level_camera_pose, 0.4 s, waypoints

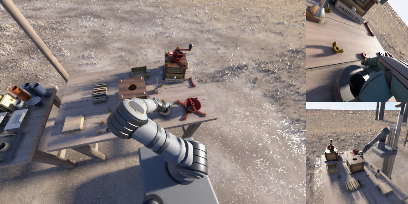R 78 705 431, 0 100 0, 75 0 66, 77, tips 16 2 104, 19 105 96, 4 79 105. Base. Head -11 54. Camera 1526, 0 81 58, 100 0 0
R520676358500600500575500566077t500500500i500500500m500500500 B500500500 E500500

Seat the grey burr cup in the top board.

R520675358500600500575500566062t499505500i500502499m500493499 E500499
